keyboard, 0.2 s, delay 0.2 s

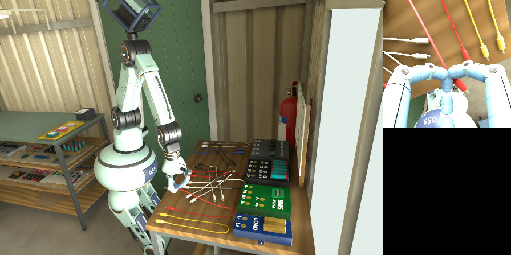R -119 629 865, 0 100 0, -98 0 -21, 0, tips 0 -7 133, 10 5 133, -6 3 133. Base. Camera 711, -4 39 92, 100 9 0

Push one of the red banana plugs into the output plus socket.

> x1
